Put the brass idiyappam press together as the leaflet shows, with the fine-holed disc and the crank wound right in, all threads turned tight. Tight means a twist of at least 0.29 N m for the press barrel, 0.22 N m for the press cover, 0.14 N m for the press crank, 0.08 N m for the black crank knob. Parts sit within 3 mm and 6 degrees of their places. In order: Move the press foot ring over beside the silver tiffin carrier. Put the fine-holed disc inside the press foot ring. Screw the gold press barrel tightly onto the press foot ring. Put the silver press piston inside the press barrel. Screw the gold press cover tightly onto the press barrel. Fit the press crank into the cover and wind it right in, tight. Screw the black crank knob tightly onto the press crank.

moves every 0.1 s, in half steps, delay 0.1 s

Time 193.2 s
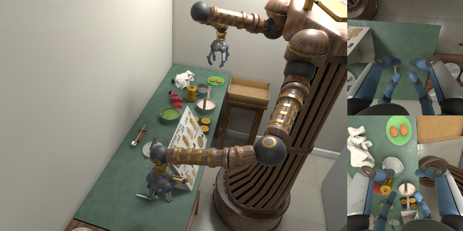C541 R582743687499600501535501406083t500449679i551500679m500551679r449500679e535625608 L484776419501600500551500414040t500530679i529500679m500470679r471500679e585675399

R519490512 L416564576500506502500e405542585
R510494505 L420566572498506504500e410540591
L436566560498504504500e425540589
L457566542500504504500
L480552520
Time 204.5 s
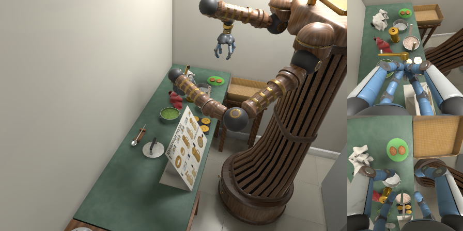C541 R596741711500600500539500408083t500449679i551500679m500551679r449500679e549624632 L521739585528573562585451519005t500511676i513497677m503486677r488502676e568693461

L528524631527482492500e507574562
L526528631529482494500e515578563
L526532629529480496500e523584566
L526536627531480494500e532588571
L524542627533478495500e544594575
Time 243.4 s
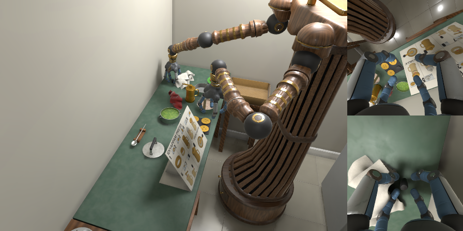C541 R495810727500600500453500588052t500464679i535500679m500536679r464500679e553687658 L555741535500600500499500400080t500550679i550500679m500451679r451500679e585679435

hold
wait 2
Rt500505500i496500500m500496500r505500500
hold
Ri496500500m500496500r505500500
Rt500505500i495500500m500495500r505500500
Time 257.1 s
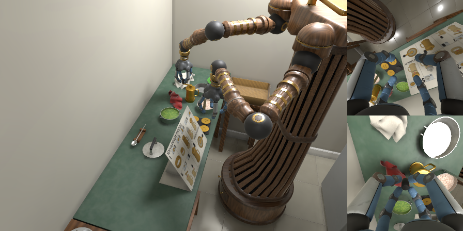C541 R516774669500600500549500413031t500475679i525500678m500525679r475500679e555645592 L555741534500600500499500400080t500550679i550500679m500451679r451500679e585679435

R499498504
hold
hold
R504498501500476500500
R504498501500438500500e497504506
R504500501498414500500
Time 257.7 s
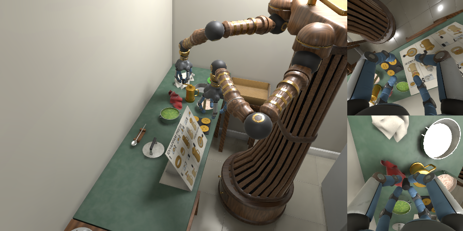C541 R516774669500600500556500417031t500475679i525500678m500525679r475500679e555645592 L555741534500600500499500400080t500550679i550500679m500451679r451500679e585679435

R502500502498408500500e497506506
R502500502500408502500
R502498502500408502500e500502500
R504498503500408500500
R504498503500408500500e497502506
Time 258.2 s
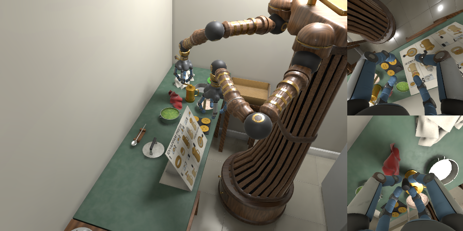C541 R516774669500600500599500487031t500475679i525500678m500525679r475500679e555645592 L555741534500600500499500400080t500550679i550500679m500451679r451500679e585679435

R504500503500408500500
R502500502500408500500e497504506
R502500502500408500500
R502498502500408502500
R504500503500408500500e497504506
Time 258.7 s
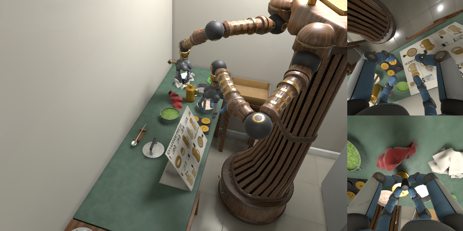C541 R516774669500600500574500568031t500475679i525500678m500525679r475500679e555645592 L555741534500600500499500400080t500550679i550500679m500451679r451500679e585679435

R504500501500408500500
R502498502498408500500
R502498502498408500500e497506506
R502500502500408500500
R502500502500408500500e500502500
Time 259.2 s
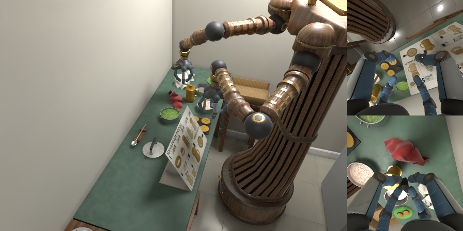C541 R516774669500600500495500600031t500475679i525500678m500525679r475500679e555645592 L555741534500600500499500400080t500550679i550500679m500451679r451500679e585679435

R504500503500408500500
R502498502500408500500e497502506
R502498500500408500500
R502500500500408500500
R504500503500408500500e497506506
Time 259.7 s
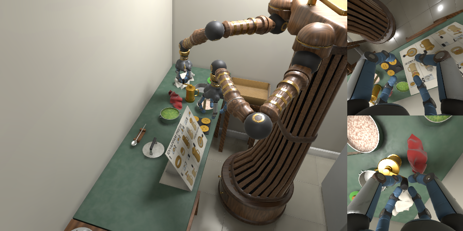C541 R516774669500600500420500560031t500475679i525500678m500525679r475500679e555645592 L555741534500600500499500400080t500550679i550500679m500451679r451500679e585679435

R504500503498408500500
R502498502498408500500
R502498502500408500500e500504500
R504500501500408500500
R504500503500408500500e497504504
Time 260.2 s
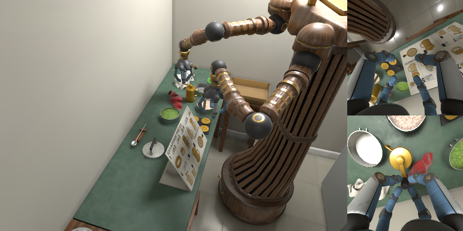C541 R516774669500600500403500477031t500475679i525500678m500525679r475500679e555645592 L555741534500600500499500400080t500550679i550500679m500451679r451500679e585679435

R502498502500408502500
R502500502500408502500e500504500
R504502503500408500500
R502498502500408500500e500504500
R502498500500408500500
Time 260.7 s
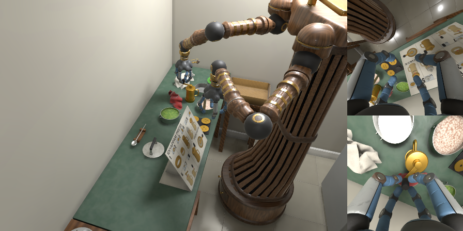C541 R516774669500600500456500410031t500475679i525500678m500525679r475500679e555646592 L555741534500600500499500400080t500550679i550500679m500451679r451500679e585679435

R504500501500414500500e500504500
R504500503500446500500
R502498502
R502498502500498500500
hold
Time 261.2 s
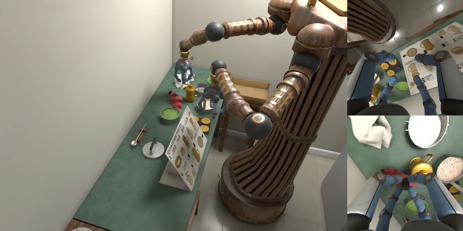C541 R516774669500600500513500401031t500475679i525500678m500525679r475500679e556646592 L555741534500600500499500400080t500550679i550500679m500451679r451500679e584679435

Rt500502501i498500501m500497500r504500500
Rt500505501i496500501m500495500r506500500
Rt500505500m500495500
Rt500506499i494500499m500494499r506500499
Rt500506499i493500499m500494499r506500499
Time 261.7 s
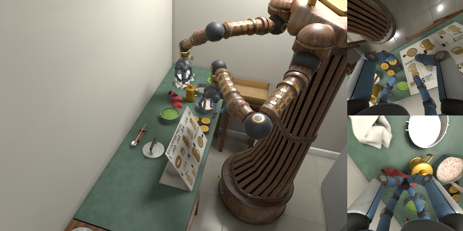C541 R516774669500600500513500401022t500479679i522500680m500521679r480500679e556646592 L555741534500600500499500400080t500550679i550500679m500451679r451500679e584679435

Rt500505500i496500500m500499500r506500500
Rt500503498i495500497m500494497r505500497
Rt500507495i488500493m500487493r511500493
Rt500511492i481500488m500480488r518500488
Rm500481489
